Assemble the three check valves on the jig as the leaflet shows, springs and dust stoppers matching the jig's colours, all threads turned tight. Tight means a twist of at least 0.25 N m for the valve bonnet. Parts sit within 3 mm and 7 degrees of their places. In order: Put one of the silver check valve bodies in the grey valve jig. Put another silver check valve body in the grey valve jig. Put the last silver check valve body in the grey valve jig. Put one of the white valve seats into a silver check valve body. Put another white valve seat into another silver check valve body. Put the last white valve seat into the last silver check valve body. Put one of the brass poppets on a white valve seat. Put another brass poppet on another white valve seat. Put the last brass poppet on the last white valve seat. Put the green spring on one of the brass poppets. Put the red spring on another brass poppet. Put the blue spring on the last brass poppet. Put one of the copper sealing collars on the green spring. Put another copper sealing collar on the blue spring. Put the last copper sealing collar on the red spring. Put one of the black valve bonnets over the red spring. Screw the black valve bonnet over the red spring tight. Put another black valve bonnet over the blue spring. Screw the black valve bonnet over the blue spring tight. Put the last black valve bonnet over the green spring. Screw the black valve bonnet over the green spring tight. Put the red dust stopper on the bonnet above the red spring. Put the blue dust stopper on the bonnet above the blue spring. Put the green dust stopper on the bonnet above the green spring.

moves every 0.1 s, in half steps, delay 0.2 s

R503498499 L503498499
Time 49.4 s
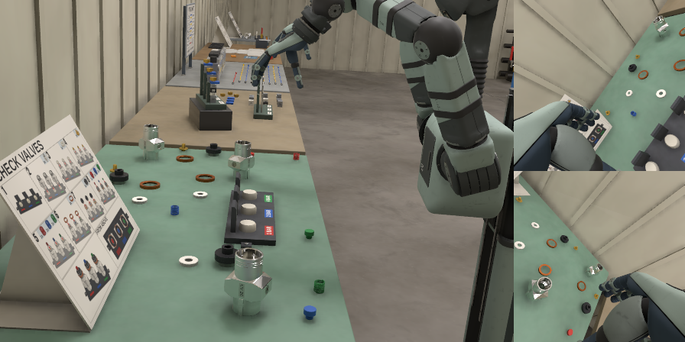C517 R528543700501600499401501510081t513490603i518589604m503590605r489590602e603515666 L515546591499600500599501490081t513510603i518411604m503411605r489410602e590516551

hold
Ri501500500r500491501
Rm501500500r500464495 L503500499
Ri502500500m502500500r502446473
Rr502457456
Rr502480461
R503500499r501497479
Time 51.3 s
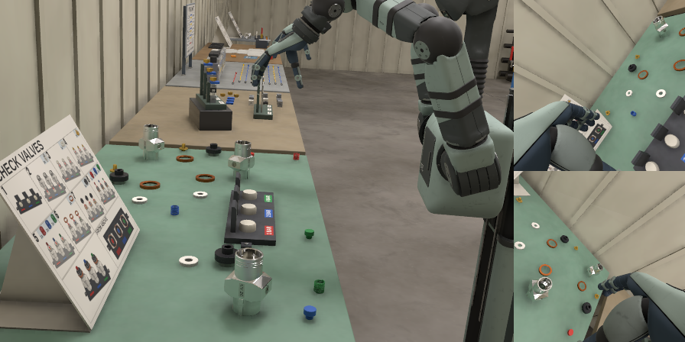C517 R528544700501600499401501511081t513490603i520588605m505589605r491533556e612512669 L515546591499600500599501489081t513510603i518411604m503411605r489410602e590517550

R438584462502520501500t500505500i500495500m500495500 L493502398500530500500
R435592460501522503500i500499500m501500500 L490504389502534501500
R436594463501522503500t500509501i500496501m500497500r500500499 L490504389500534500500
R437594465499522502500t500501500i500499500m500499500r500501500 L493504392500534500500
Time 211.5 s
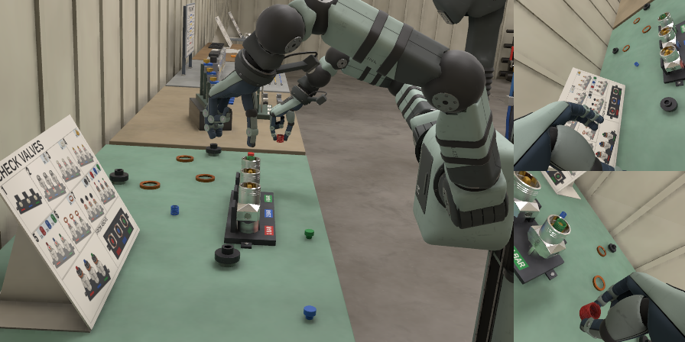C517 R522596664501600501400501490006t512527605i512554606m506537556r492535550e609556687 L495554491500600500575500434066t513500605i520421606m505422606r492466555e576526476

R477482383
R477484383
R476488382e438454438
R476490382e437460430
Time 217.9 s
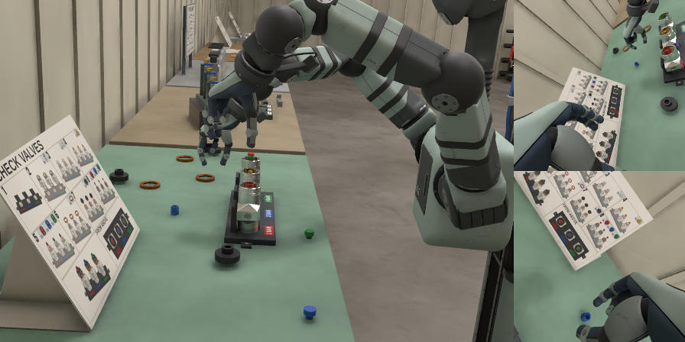C517 R478596590500600500402500482018t512518604i513561605m506537563r492534556e561537630 L494554491500600500576500434066t513500605i520421606m505422606r492466555e576526476

R432584540499490502500
R454574530499492502500
R477554516499494502500
R492528508
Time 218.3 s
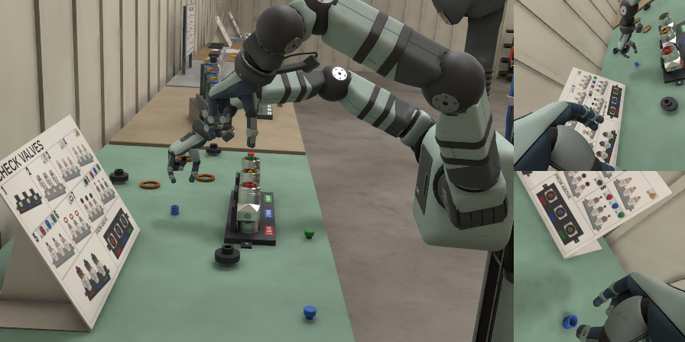C517 R460612600501600500404501474018t512518604i513561605m506537563r492534556e550553627 L495554491500600500576500434066t513500605i520421606m505422606r492466555e576526476

hold
R504498502
hold
R504500502
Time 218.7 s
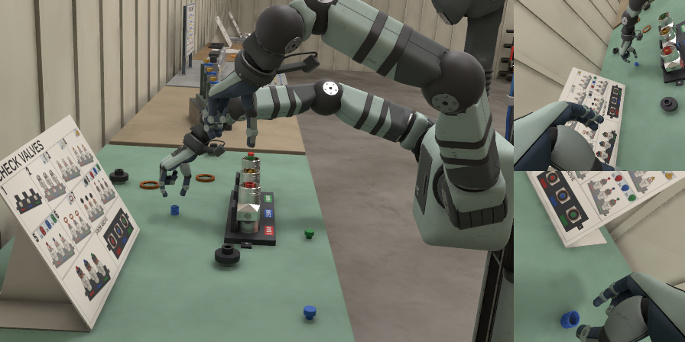C517 R456620602501600500404500471018t512518604i513561605m506537563r492534556e548559626 L495554491500600500575500434066t513500605i520421606m505422606r492466555e576526476

R503514499
R504530495
R506538496502500501500
R504538500
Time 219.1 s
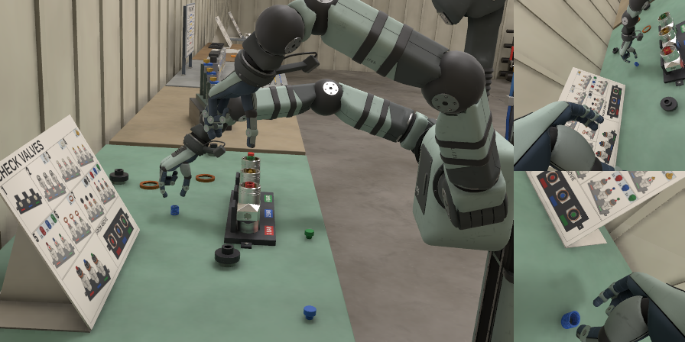C517 R456621602500600500404500471018t512518604i513561605m506537563r492534556e548560626 L495554491500600500575500434066t513500605i520421606m505422606r492466555e576526476

R504524502
hold
hold
Rt500501500i500499500
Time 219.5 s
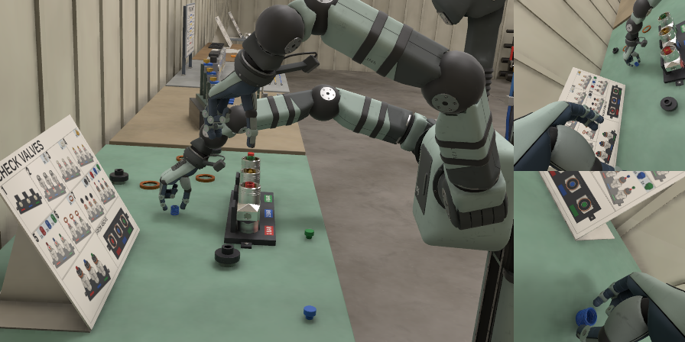C517 R456629601500600501404500471018t512518604i513561605m506537563r492534556e547563626 L495554491500600500575500434066t513500605i520421606m505422606r492466555e576526476

Rt500505500i500495500
hold
Rt500505500i500494500
Rt500504500i500494500
Rt500504500i500494500
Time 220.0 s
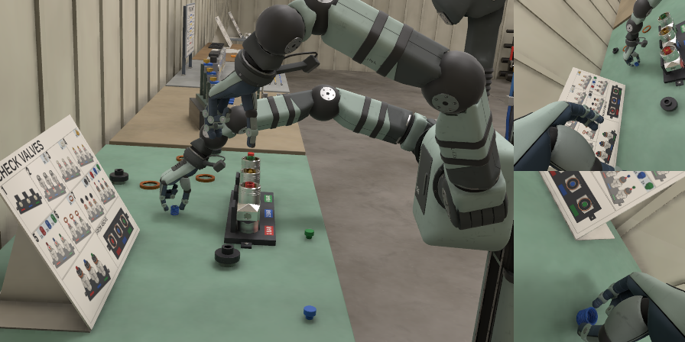C517 R457629601500600500404500471013t512521604i513557606m506537563r492534556e547563627 L495554491500600500575500434066t513500605i520421606m505422606r492466555e576526476

Rt500501500i500497499
Rt501505499i501494498m500500498r500500498
Rm500500497
Rt501508498i501493498r500500497
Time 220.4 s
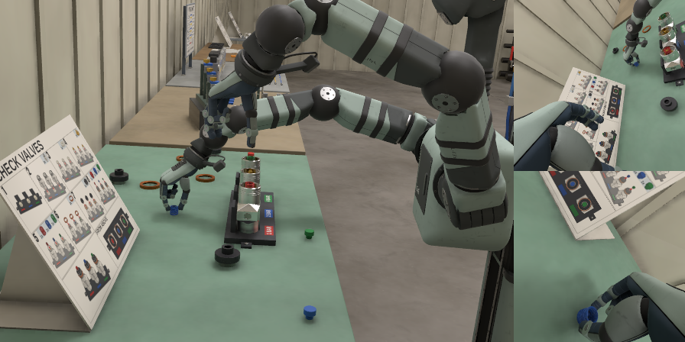C517 R457628601500600500404500471009t512523605i513554606m506537563r492534556e547563627 L495554491500600500575500434066t513500605i520421606m505422606r492466555e576526476

Rt500507498m500500497
Rm500500497r500500498
Rr500500498
hold
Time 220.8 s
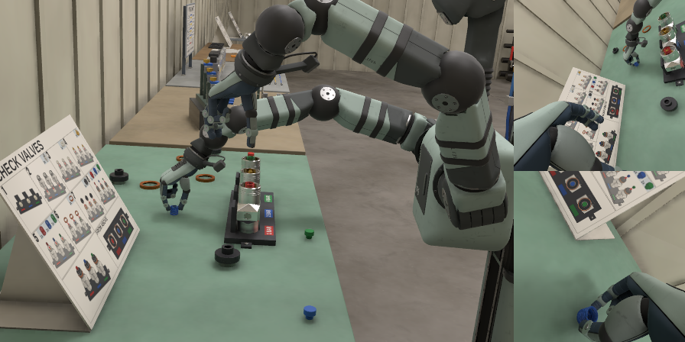C517 R457629601500600500404500471008t513524605i513553605m506537560r492534553e547563627 L495554491500600500575500434066t513500605i520421606m505422606r492466555e576526476

Rm500500498r500501498
hold
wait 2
R504482502
R508462501
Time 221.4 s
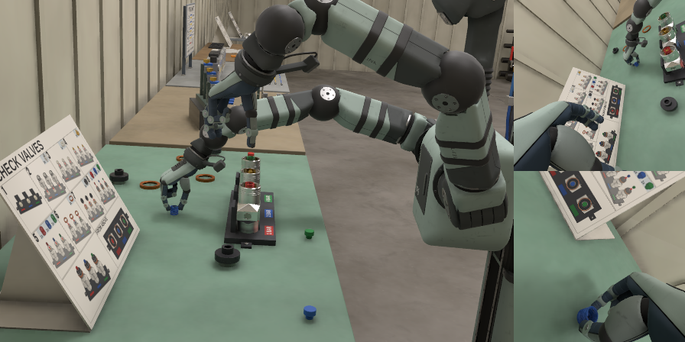C517 R457629601500600500404500471008t513524604i513553605m506537556r492535550e547563627 L495554491500600500575500434066t513500605i520421606m505422606r492466555e576526476

R523438502
R540418503
R561414505
R577422504e545434551
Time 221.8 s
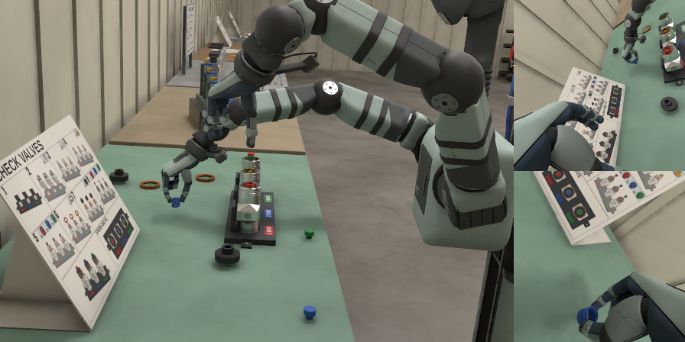C517 R458621601500600500404500471008t513524604i513553605m506537556r492535550e549558628 L494554491500600500575500434066t513500605i520421606m505422606r492466555e576526476

R585428505
R588432504
R591436503
R595440503
